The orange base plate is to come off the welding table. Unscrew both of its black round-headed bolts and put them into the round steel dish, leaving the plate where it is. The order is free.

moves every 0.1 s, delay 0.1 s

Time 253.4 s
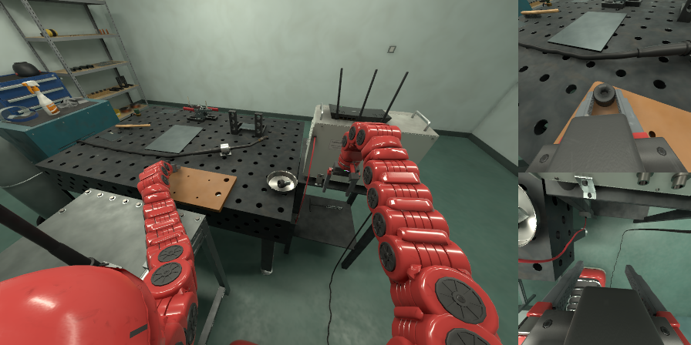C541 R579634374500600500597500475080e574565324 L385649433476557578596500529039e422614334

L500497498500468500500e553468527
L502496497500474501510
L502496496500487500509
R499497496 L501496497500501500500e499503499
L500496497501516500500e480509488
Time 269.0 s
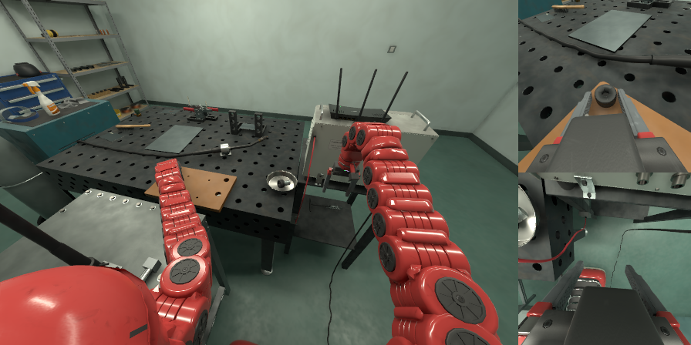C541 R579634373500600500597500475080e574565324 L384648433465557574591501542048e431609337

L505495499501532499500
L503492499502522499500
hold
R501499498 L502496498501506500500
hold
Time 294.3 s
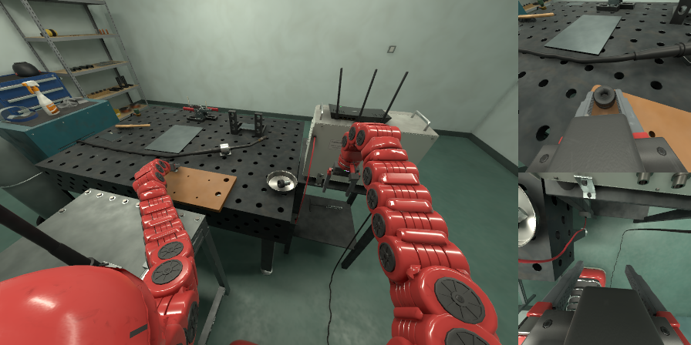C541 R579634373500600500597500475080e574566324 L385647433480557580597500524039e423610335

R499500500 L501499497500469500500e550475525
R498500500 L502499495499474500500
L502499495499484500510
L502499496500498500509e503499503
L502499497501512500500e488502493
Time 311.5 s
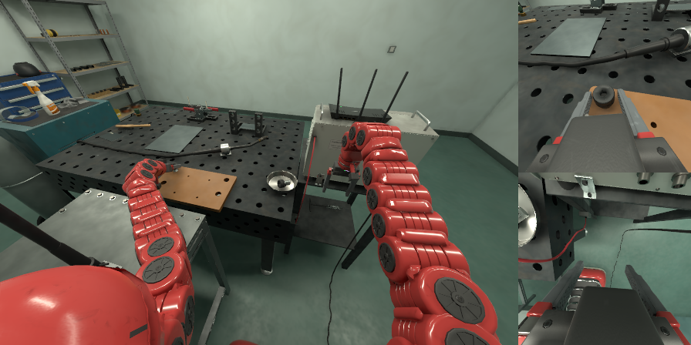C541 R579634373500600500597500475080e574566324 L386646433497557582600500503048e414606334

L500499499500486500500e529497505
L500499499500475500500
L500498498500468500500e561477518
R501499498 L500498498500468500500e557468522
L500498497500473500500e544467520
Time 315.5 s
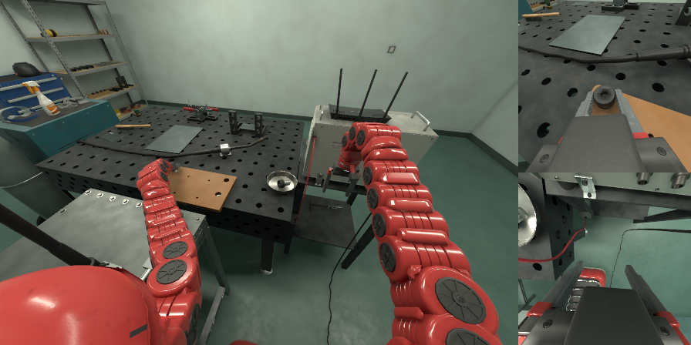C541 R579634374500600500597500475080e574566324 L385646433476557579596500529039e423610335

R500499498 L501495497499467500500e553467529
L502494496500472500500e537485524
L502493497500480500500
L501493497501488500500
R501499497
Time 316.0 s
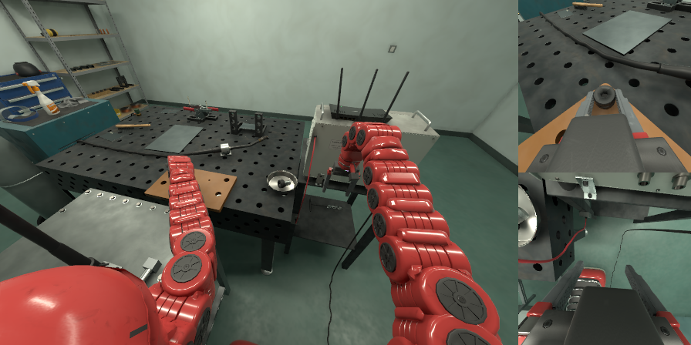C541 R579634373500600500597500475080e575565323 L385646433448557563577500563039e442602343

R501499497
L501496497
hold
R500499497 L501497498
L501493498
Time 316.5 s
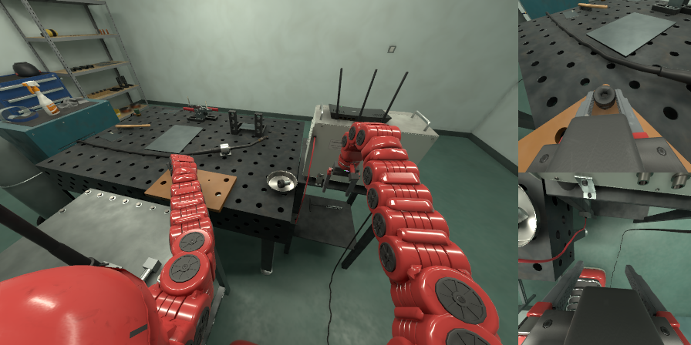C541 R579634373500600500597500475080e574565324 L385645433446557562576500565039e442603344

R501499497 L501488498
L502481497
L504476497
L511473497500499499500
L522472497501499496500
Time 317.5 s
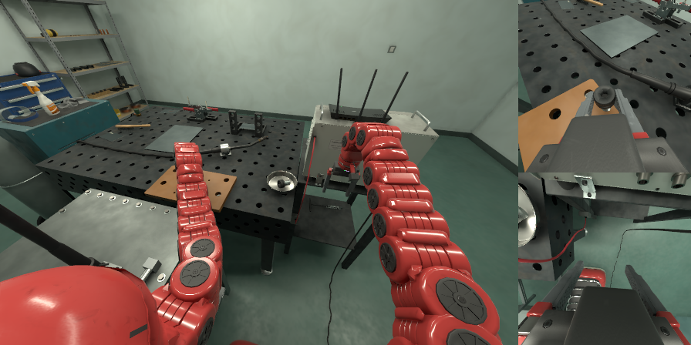C541 R579634373500600500597500475080e574566324 L402632430455564562572484568039e448601342

L581488490501494476500
L582489490500494476500
L582492489498494477500
L582492488497493477500
L583495488496493478500
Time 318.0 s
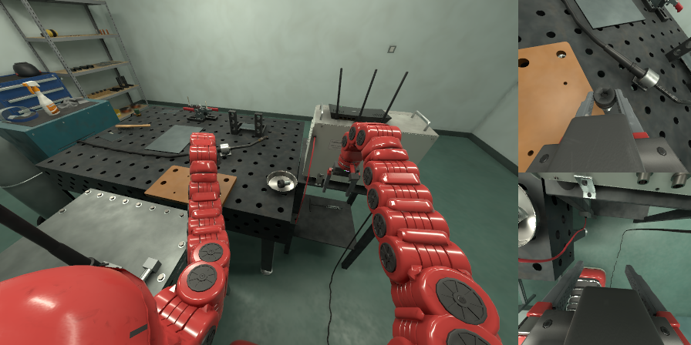C541 R579634373500600500597500475080e574566324 L434628427472575560558463573039e458597341

L582497488496493479500
L583499487495493479500
L582500488494493480500
L583501487493493481500
L583503487492493482500
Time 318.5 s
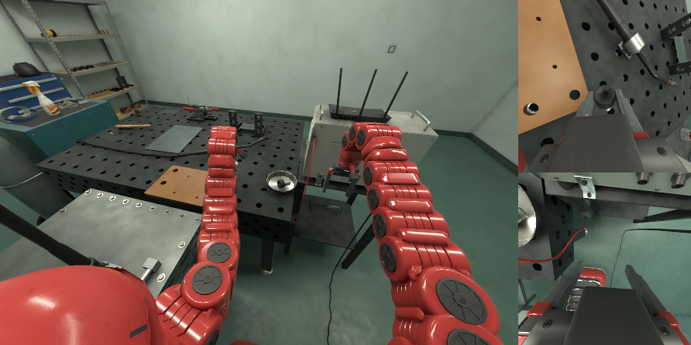C541 R579634373500600500597500475080e574566324 L466628423490584553538455580039e471592341

L582505486491493483500
L581508486490493484500
L581508486490493485500
L577510486490493486500
L573510486490494488500e535471504
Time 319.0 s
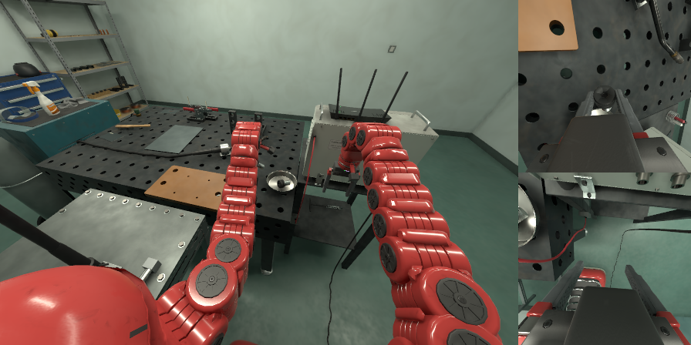C541 R579634373500600500597500475080e574566324 L498632418505591541520459589039e488584343

Re498498502 L561508489492495490500e524472507
Re498498501 L546506491494496493500e516472507
L526503493496498496500
hold
L502497497
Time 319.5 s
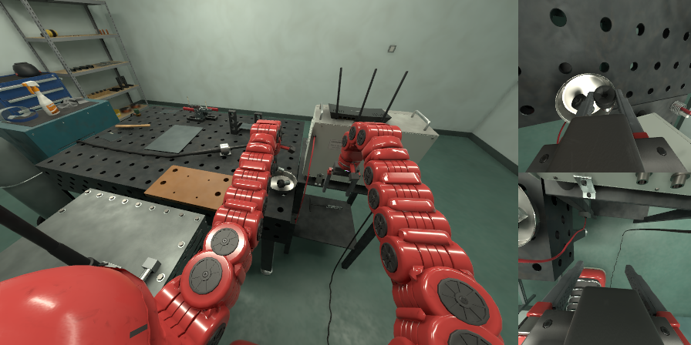C541 R579634373500600500597500475080e574565323 L519635415512594532511467594039e498574344

hold
hold
hold
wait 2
L497498497
L496498496
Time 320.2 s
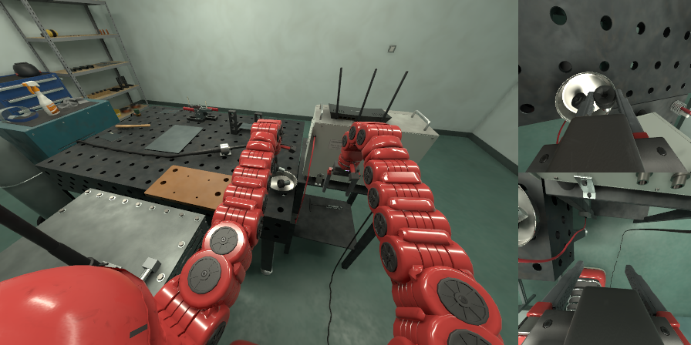C541 R579634373500600500597500475080e574565324 L519635415513594532510467594039e498573344

hold
L497498497
hold
hold
hold
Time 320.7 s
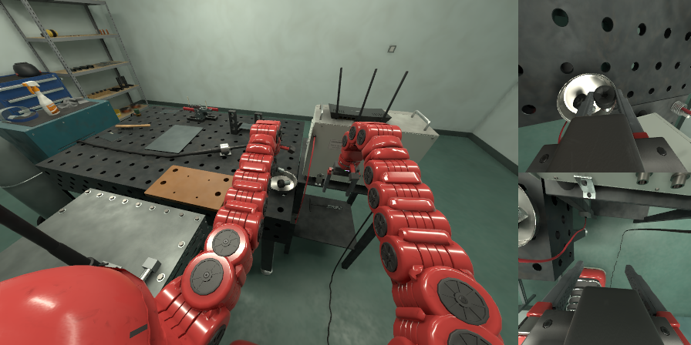C541 R579634373500600500597500475080e574565324 L518635414513594531511467594039e498575344

L499502498
L500507498
L500514497500500499500
L501519497
L501522497
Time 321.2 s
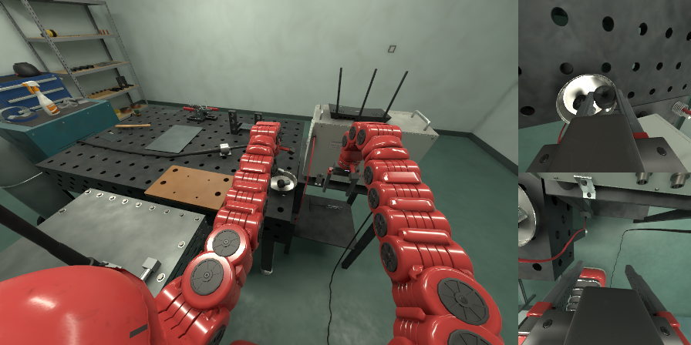C541 R579634373500600500597500475080e574565324 L518637415513594532510467594039e498577344

L501523497
L500520497
L500514497
L500507498
hold
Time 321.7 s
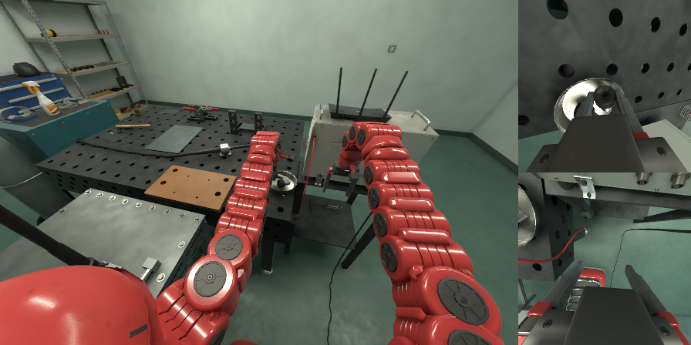C541 R579634373500600500597500475080e574565323 L519646414513594531510467594039e498584343

hold
hold
L499498498
hold
L499499498501500500513
hold
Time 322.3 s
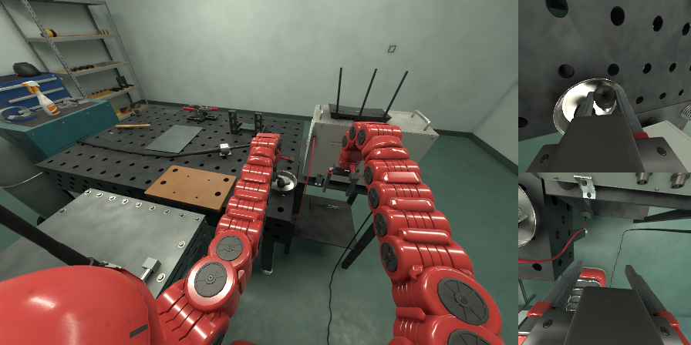C541 R579634373500600500597500475080e574565324 L519647414513594531510467594039e498585343

hold
hold
hold
hold
L500496499
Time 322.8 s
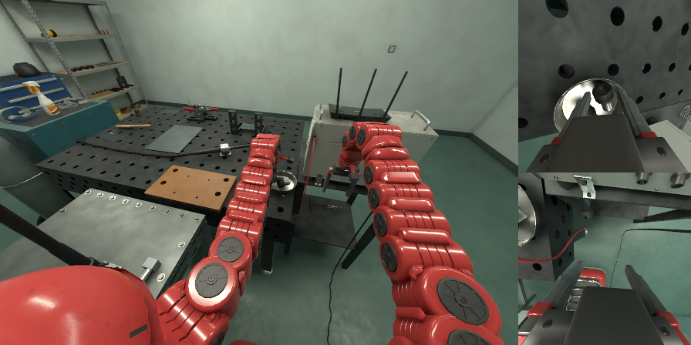C541 R579634373500600500597500475080e574565324 L519647414513594532510466594052e498586343

L500489499
L499479498
L499469498
L498460497499500500518
L498454497
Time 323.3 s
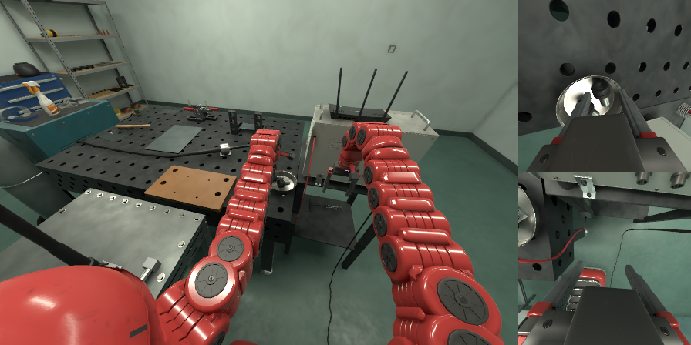C541 R579634373500600500597500475080e574565324 L519642414513594532511467594052e498584343

L498450495
L497451493
L497455493
L498460495
L497472496
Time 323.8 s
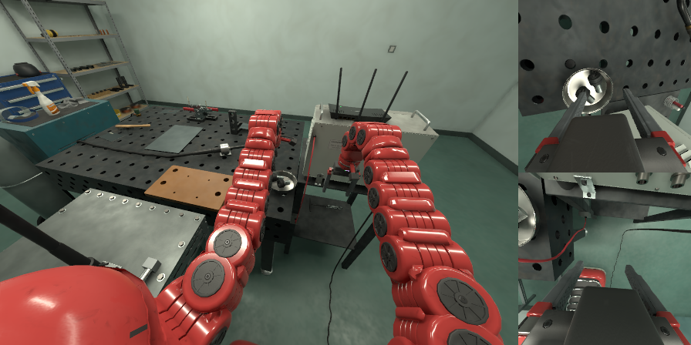C541 R579634373500600500597500475080e574565324 L518623412513594532511467594070e499570343

L499484496
hold
hold
L499499498
hold
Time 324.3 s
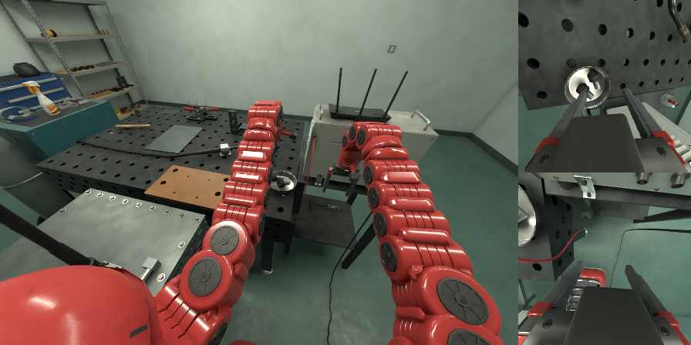C541 R579634373500600500597500475080e574565324 L518618412513594531511467594070e498564342

hold
hold
hold
hold
hold
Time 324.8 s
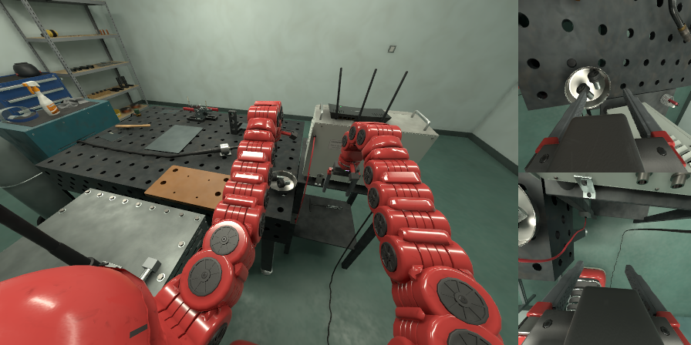C541 R579634373500600500597500475080e574565324 L518618412513594531511467594070e498564342

hold
hold
hold
hold
hold
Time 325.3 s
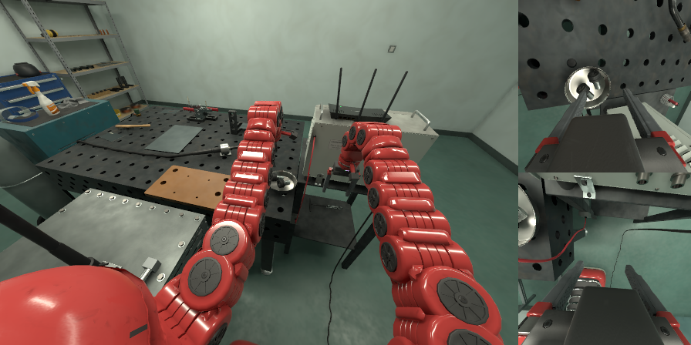C541 R579634373500600500597500475080e574565324 L518618412513594531511467594070e498564342

done
